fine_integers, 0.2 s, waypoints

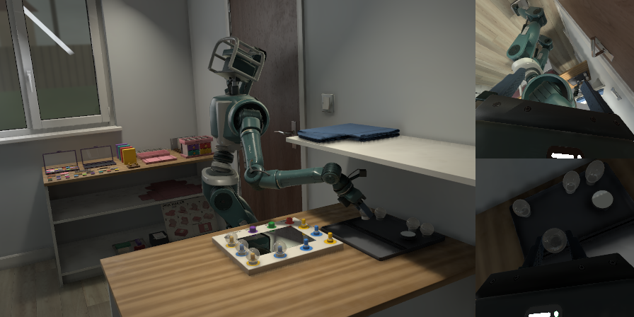R 389 -645 77, 63 5 -77, 10 -99 1, 43. L 101 362 418, 14 -57 -81, 84 -37 40, 110. Base. Camera -270 -2020 618, 14 97 -21, 99 -15 -6
38883,-64511,7682,-29320,-1521,-10518,4304,10127,36182,41782,21909,12775,-2321,11000,0,0,0

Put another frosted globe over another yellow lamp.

33365,-65185,9082,-29145,-2150,-10460,3044,10131,36192,41759,21906,12773,-2321,11000,3,12,0
